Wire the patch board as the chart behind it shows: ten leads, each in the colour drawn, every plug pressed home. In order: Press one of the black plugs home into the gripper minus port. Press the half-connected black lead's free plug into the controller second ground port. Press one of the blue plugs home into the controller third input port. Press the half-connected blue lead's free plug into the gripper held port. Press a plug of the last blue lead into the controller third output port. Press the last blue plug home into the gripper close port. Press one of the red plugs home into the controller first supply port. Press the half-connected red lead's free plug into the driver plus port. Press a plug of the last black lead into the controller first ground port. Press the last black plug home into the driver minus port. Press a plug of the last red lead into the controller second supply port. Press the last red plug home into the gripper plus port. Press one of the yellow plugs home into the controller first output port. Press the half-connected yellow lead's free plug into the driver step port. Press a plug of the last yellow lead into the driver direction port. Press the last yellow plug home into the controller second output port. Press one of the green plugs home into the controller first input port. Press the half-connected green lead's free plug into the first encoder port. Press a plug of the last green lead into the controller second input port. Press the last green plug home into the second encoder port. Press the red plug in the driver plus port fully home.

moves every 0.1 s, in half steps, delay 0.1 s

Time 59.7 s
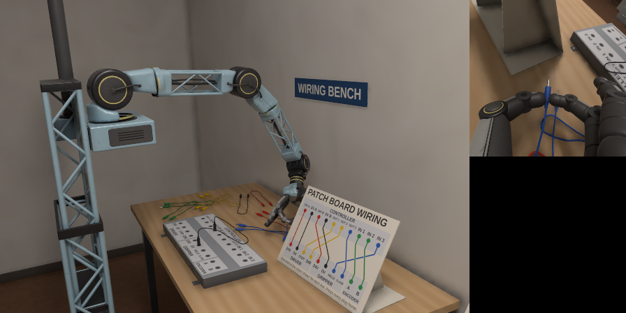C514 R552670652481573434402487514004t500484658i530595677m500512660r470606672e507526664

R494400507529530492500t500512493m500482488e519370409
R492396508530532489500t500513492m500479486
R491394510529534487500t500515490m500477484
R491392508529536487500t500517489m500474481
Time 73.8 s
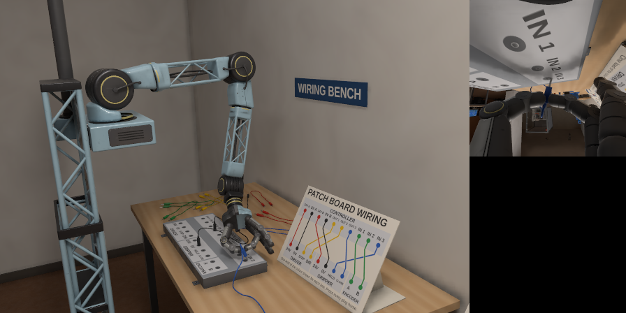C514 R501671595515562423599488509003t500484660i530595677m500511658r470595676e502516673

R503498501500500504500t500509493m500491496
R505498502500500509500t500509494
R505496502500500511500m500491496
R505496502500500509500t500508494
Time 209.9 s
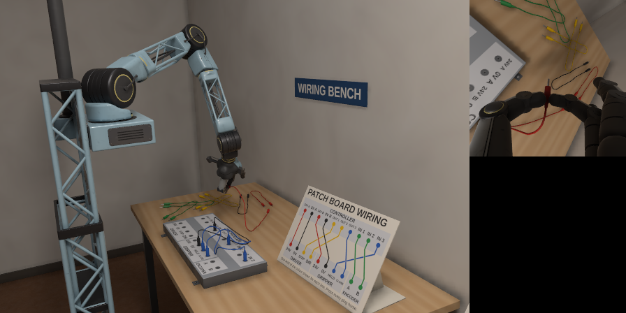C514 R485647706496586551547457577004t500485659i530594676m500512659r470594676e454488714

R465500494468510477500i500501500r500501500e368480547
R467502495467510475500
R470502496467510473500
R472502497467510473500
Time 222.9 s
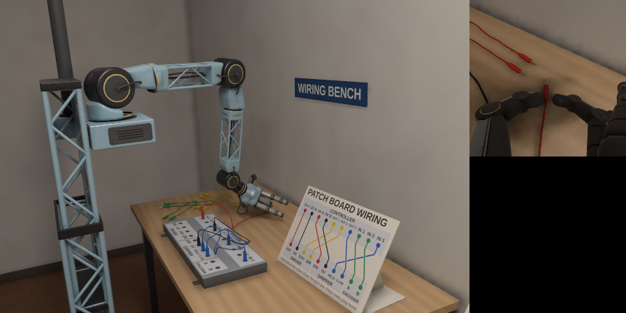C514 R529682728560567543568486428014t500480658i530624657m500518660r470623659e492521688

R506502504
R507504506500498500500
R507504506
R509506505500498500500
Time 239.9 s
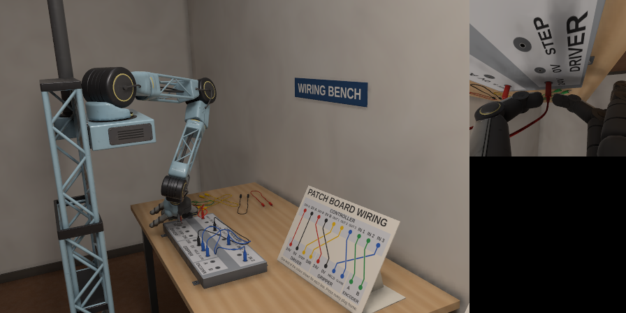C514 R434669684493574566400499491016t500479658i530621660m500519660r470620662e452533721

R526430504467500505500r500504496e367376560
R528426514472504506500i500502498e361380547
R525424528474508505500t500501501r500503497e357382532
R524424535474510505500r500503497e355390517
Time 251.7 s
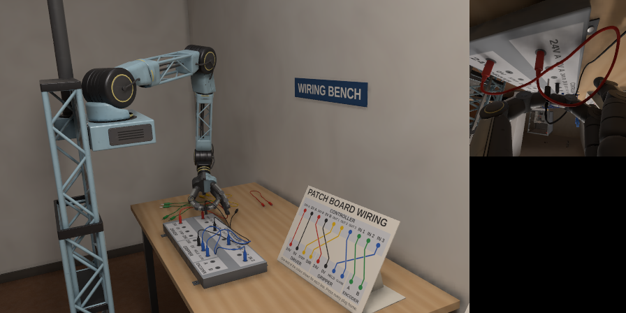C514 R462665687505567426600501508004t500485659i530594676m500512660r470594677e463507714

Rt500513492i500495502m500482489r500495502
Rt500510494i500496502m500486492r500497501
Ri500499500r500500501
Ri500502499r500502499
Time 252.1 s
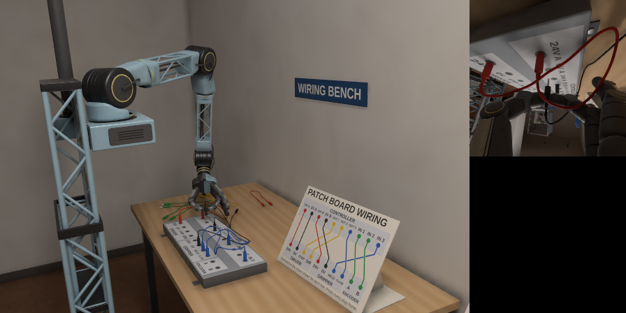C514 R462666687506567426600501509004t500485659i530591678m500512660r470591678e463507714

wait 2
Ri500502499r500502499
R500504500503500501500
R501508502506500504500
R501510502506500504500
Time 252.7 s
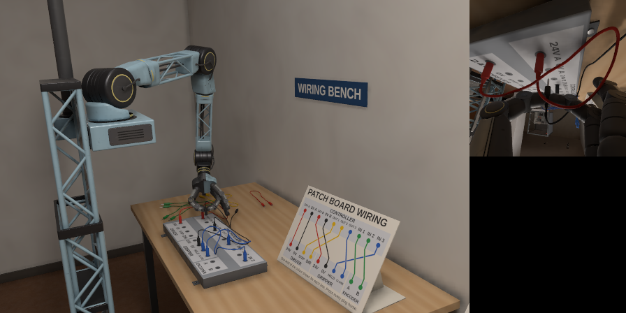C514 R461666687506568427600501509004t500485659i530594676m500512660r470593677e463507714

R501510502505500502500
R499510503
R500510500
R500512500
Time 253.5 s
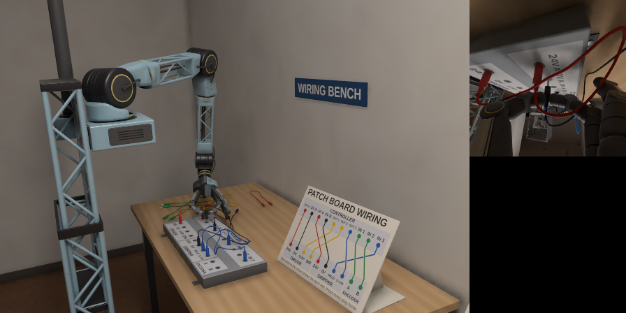C514 R462671687504570429600503509004t500485659i530594676m500512660r470594676e464510713

hold
Rt500512493m500484491
R500504500t500511494m500485492
R500506500t500511493
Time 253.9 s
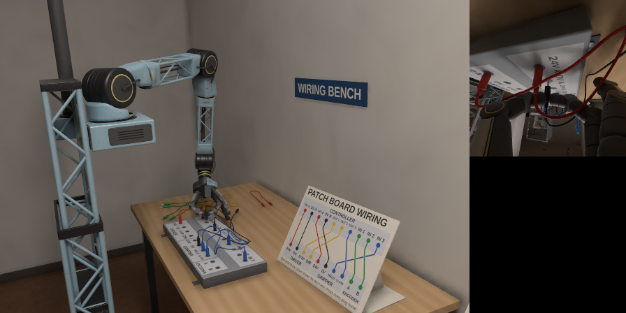C514 R462671687504570429600503509004t500485659i530594676m500512660r470594676e464510713

R499508498t500513492m500482489r500501500
R501510497t500514491m500479487
Rt500512492i500504498m500482489r500504498
Rt500505495i500514493m500492494r500516492
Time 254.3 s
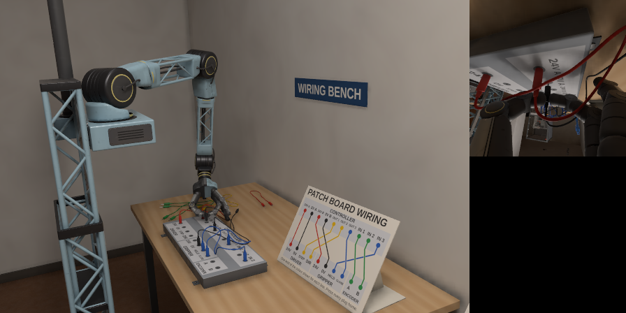C514 R462673687504570429600503509004t500485659i530594676m500512661r470595676e464512714

Rt500497498i500523487m500503498r500524485
Rt500494499m500506500r500521486
R500500496t500494499i500516489m500507500r500514490
R501502493i500511491m500505501r500509493
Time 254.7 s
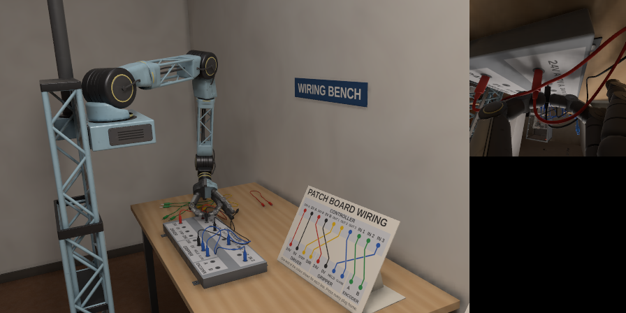C514 R462673687504570429600503509007t500483658i530614665m500514659r470616664e464512714

R502502490t500498500i500507494
R502502490t500502500
R501502493t500506500m500496500
R500502496
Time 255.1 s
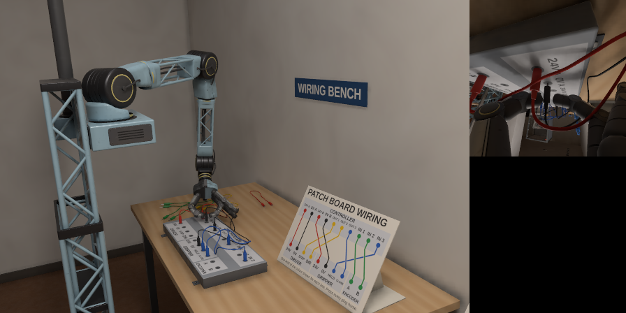C514 R462673685504570429600503509016t500479658i530624657m500519660r470625657e464512713

R499502498t500501500m500495500
Rt500498500m500495500
R500504500t500503498i500499501m500494497r500499501
R500508500t500511494i500494505m500484490r500496503
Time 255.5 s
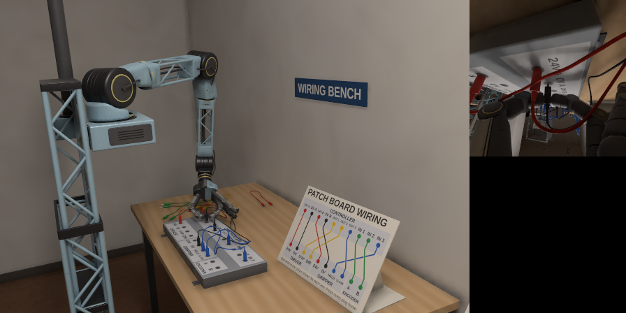C514 R462674685504570429600503509009t500482658i530625657m500515660r470625657e464512713

R499510498t500518490i500493506m500475483r500492506
R499512498t500518490i500492506m500474483r500492506
R500516500i500492506r500492506
R500520500i500492506r500492506e507518497
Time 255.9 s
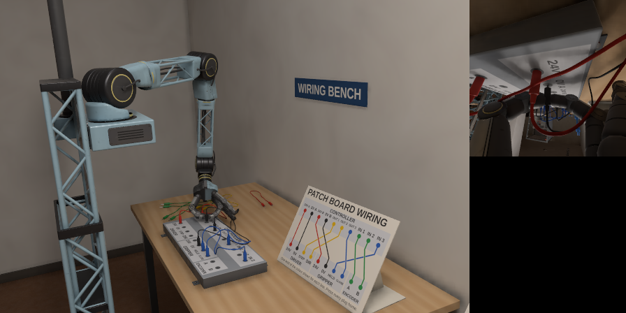C514 R462675685504570429600502509005t500484656i530618663m500513658r470618663e464513714

R500522500i500492505r500492505
R502522499i500492505r500492505
R500518500i500492505r500492505
R502520499i500492505r500492505
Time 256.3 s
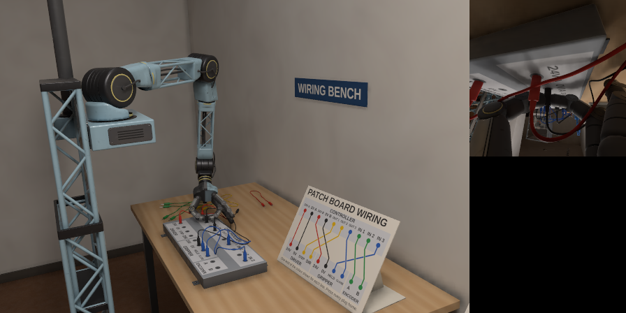C514 R462676685504570429600502509005t500484656i530608669m500513658r470608669e465515713

R502520499i500492505r500492505
Ri500494503r500493504
hold
hold
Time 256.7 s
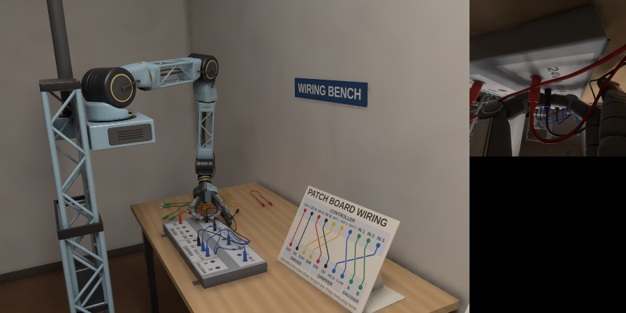C514 R462677685505570429600502509006t500484656i530598675m500514658r470598675e465515713

R502512499m500474484r500500499
R502508499t500511495i500508496m500481490r500508495
R502504499t500502499i500517490m500495497r500517490
R500500500t500496502i500519488m500504501r500521487
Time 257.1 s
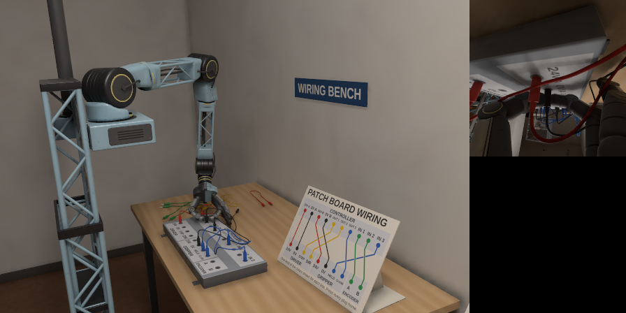C514 R462677685505570429600502509005t500484656i530602673m500513659r470601673e465515713

R498486512t500495502i500516489m500506501r500519487
R499466522503500501500t500495502i500513490m500506502r500513490e504468494
R497440528514500503500t500496501m500503501e518426477
R496424526525500502500t500499500e525388461
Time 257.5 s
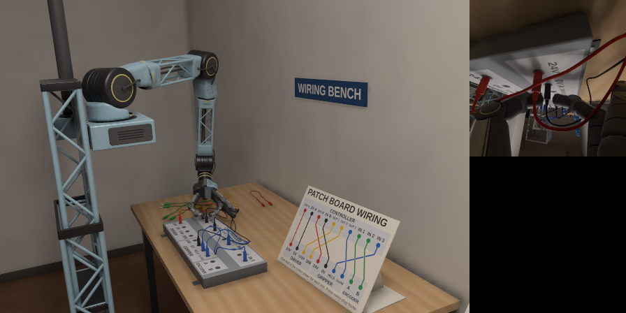C514 R462672688504572431600503509016t500480658i530622659m500519660r470623659e465512713

R499410522529502502500m500499500
R502402519528502503500
R506396519523502503500
R519398524525502502500e510380432
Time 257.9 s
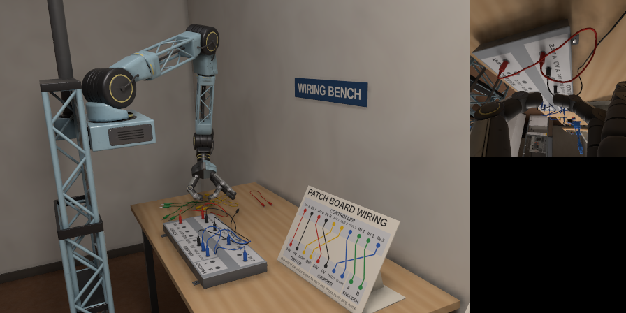C514 R461653693503584447600502509016t500479658i530623658m500519660r470624657e467486704

R537402534529504501500
R556420548539504500500
R568450562554504498500
R573472568560504498500
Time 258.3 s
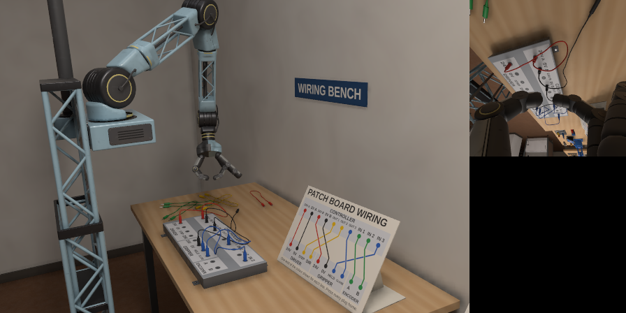C514 R470634702503595469600499508016t500479658i530623658m500518660r470624657e468462689

R569486564558504499500
R561494556554502498500
R557500551551502497500
R553506551549502496500
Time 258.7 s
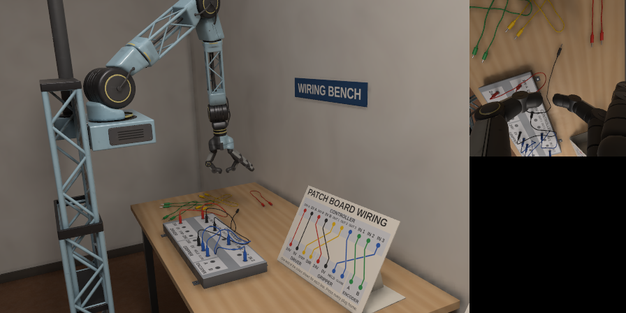C514 R484631716505600509600495505016t500479658i530623658m500518660r470624657e471453679

R553510551549500496500e489524535
R555514550550500494500e523540514
R562526552551500493500
R567540554553500492500
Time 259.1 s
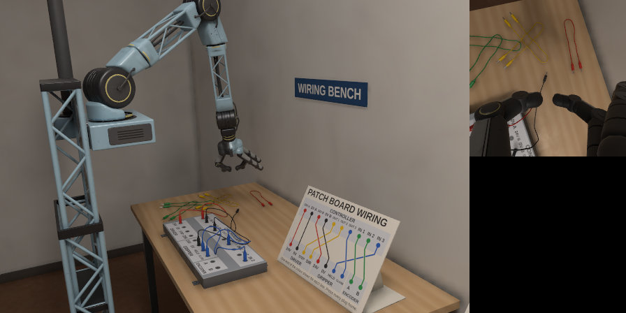C514 R497634729508589545599490502016t500479658i530623658m500518660r470624657e475460682

R561558554550498494500
R542586541535500496500
R522602521519500498500e547626519
R508596509510500498500e529608522
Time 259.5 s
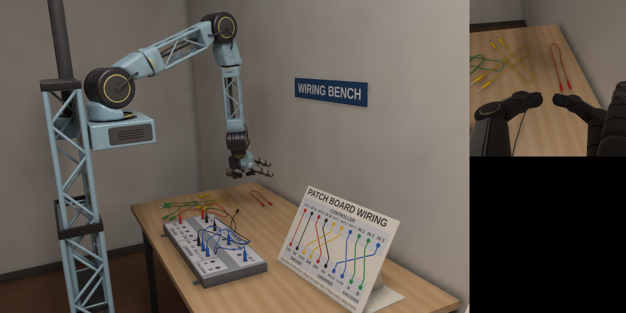C514 R506646738510575565599487501016t500479658i530623658m500518660r470624657e486477682

R503576503e518582516
R502552499502502499500e509554511
R501532497e505532507
Re502514504
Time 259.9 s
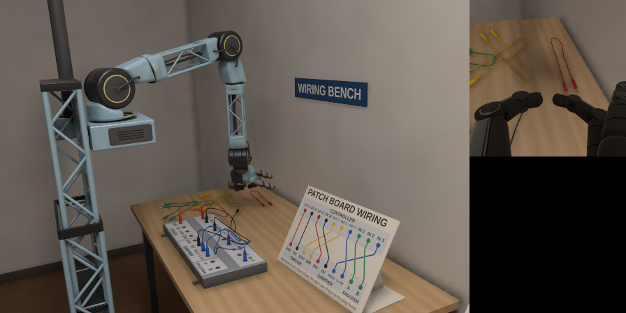C514 R507660739510573567599486500016t500479658i530623658m500518660r470624657e490495685

hold
R500500500
hold
hold
R489516496502504499500
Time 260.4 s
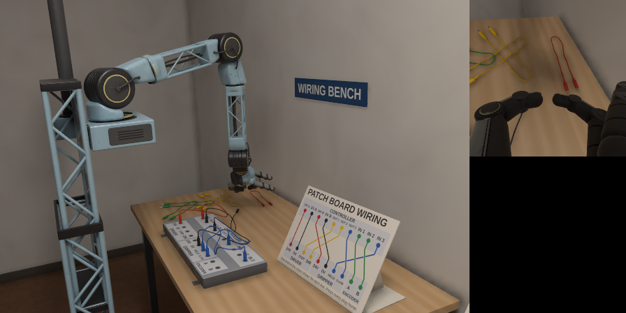C514 R507661739511573567599486500016t500479658i530623658m500518660r470624657e490496685

R478536490504510500500
R462560484506518499500e494566527
R455570482508522499500e490584533
R455568482508522499500e490584528
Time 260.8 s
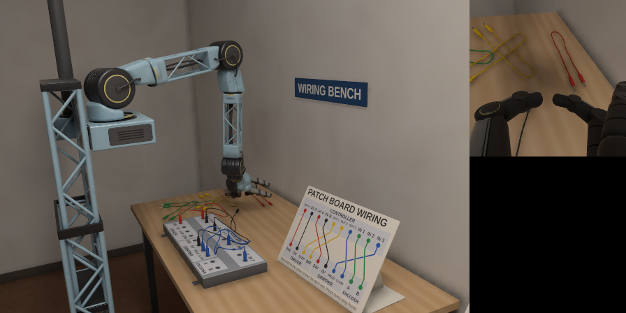C514 R501672736518570569598486488016t500479658i530623658m500518660r470625657e490508690

R465558485508520499500e495572518
R475542487506514498500e496554511
R484524494504508498500e493536509
R492510497e494516507
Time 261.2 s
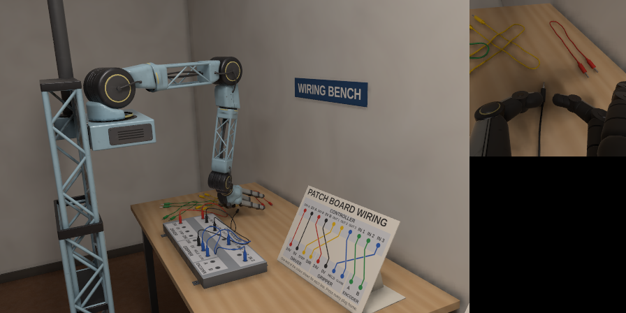C514 R495681734526567569596486478016t500479658i530623658m500518660r470625657e489520692

Re497504503
hold
hold
hold
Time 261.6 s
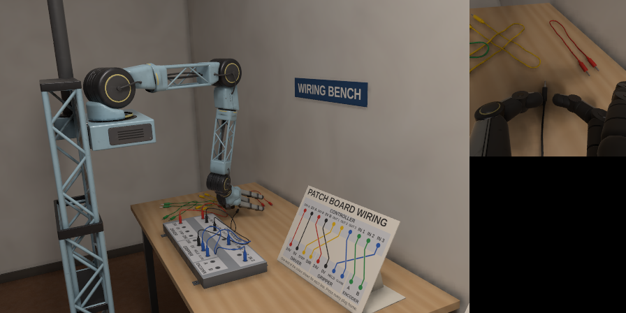C514 R495681734526567569596486477016t500479658i530623658m500518660r470625657e488521693

hold
R500500500
R500502504
R501504508
R502506510
R501506508498500501500
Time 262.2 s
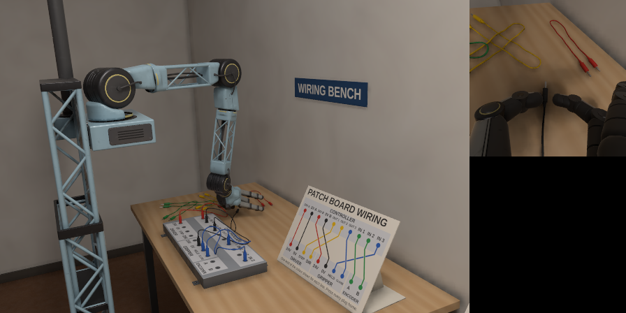C514 R495682735526567569596486477016t500479658i530623658m500518660r470625657e488521693

R501508506
R502510504
R500512500
R500510500
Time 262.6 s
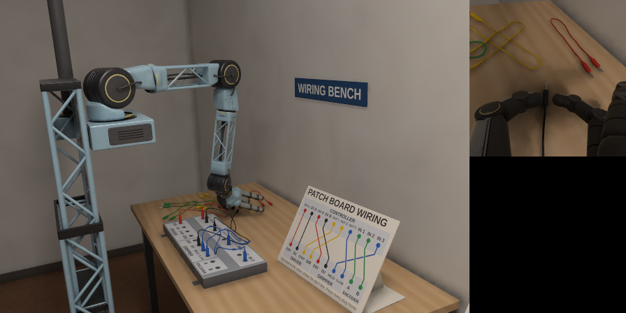C514 R495684736526568569596486478016t500479658i530623658m500518660r470625657e488523694

R500510500
R500510500
R499512498
R499512498
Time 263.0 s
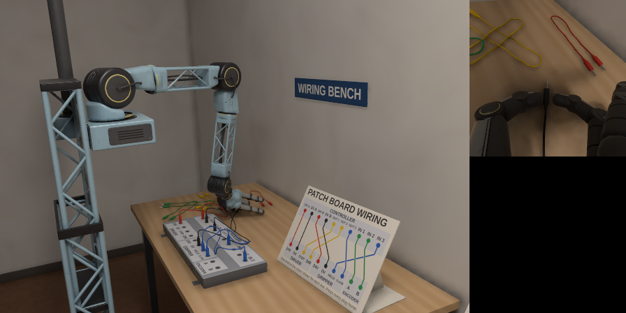C514 R495686736526568569596486478016t500479658i530623658m500518660r470625657e488525693

R500512500
R500510500
R502498499
Rt500499502
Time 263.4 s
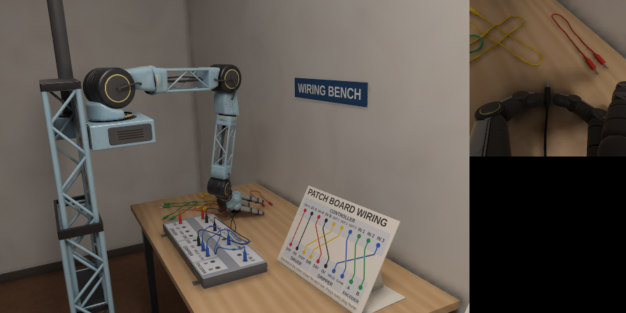C514 R495687736525568569597487478015t500480656i530623658m500518660r470625657e488527693

hold
hold
hold
hold
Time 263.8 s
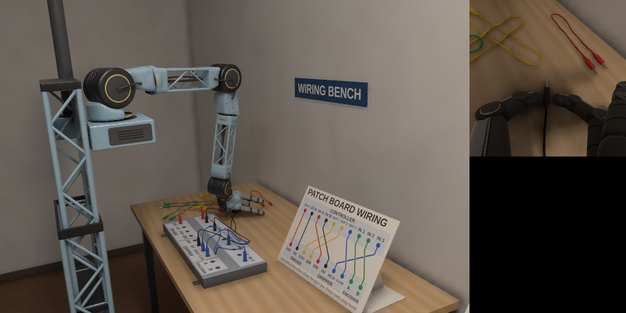C514 R495687736526568569596486477015t500479658i530623658m500518660r470625657e488526693

R500504500t500501500m500499500
R500508500t500503499i500500499m500496498r500499501
Rt500506497i500497502m500490495r500496504
Rt500509496i500494505m500485492r500493506
Rt500510495i500494505m500485492r500491507
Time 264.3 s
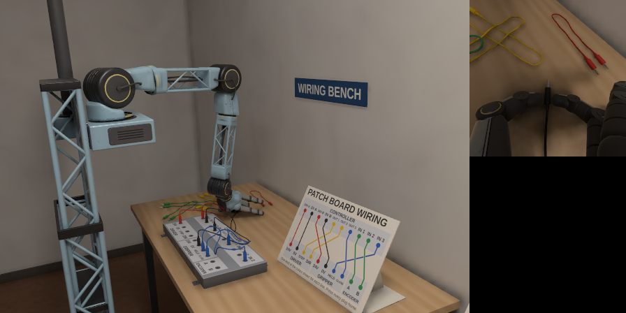C514 R495688737525568569597487478009t500482656i530620661m500514658r470623658e488526693

Rt500510495i500495504m500486493
Rt500511495i500495503r500492506
Ri500495503m500486493r500492506
R500498500t500512494m500485492
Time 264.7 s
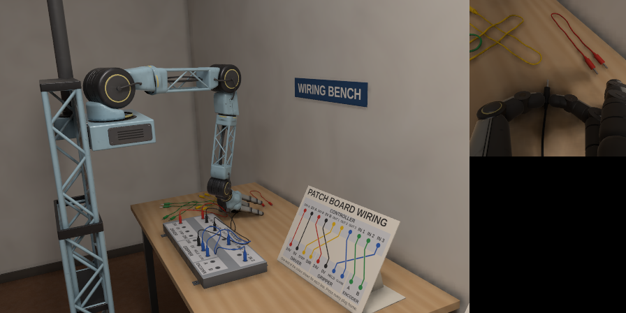C514 R495687736526568569596486477005t500483657i530612668m500512657r470620661e488526693

R500488500i500494504r500492506
R498470501t500512494i500493504m500483491r500492506
R500458500r500492505
R500454500t500509495m500487493r500492505
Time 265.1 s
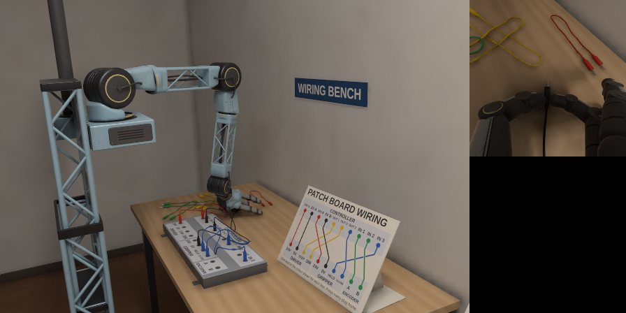C514 R495683736526568569596486477004t500484658i530603673m500512659r470612667e488521693

R501460502t500505497i500496502m500493496r500492505e496462502
R501476502i500496502r500492505
Rr500492504
Rr500495502
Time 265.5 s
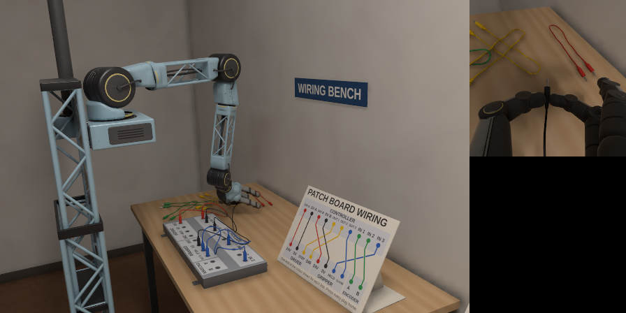C514 R495677736526568569596486478004t500484658i530599675m500512659r470603673e488515693

hold
R500496500t500506496i500499500m500491495r500497501
R500478500t500508496m500489494
R500452500i500498500m500488493r500497501
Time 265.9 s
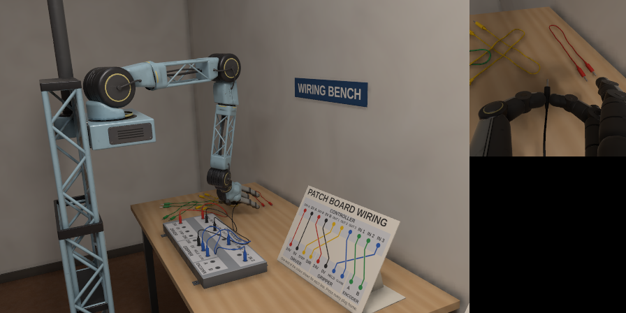C514 R495677736526568569596486478004t500484658i530597675m500512659r470597675e488515693

R499416498500498500500t500509495i500498501m500487493
R497390499498496501500
R497376499496494502500t500510494m500486492e510372443
R497374497496492502500t500512493m500483490e533372401
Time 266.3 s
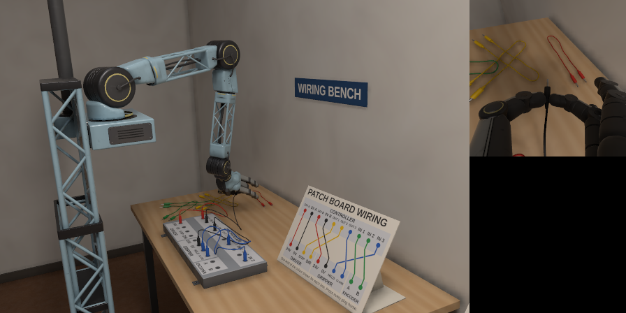C514 R495661736525568569597486479004t500484658i530595676m500512659r470594676e487499690

R497374493494490502500t500513492m500480488e542378371
R496374491495486504500t500515490m500478485e534382363
R489382490490476502500t500517489m500475483e515388374
R480404480481460497500t500518488m500474482e489394404
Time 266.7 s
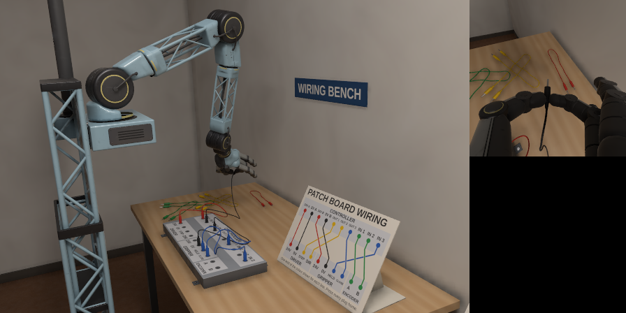C514 R494635734520571567598486485004t500485658i530595676m500512659r470594676e493473668

R475432472473444488500e468406442
R470460467471438478500
R469476468475438472500
R469486470479438468500
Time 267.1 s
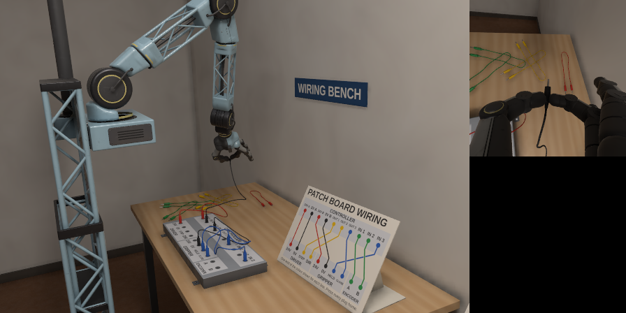C514 R489620729505581558595478522004t500485659i530595676m500512659r470594676e486453656

R471490469483440466500
R471492469489442465500
R471494469495444467500
R473496468498444470500
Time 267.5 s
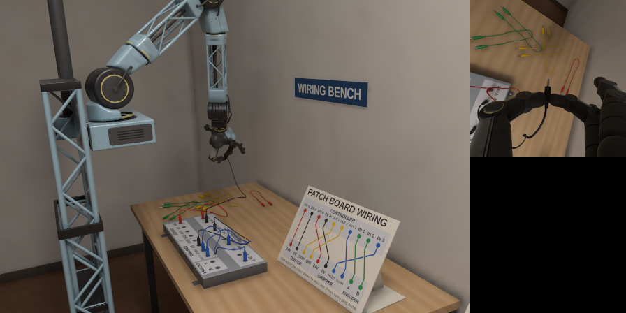C514 R482617722503586550569462562004t500485659i530595676m500512659r470594676e475445664

R475496467501446473500
R475496467503446477500e481494517
R475498467503446481500
R478500470501446482500
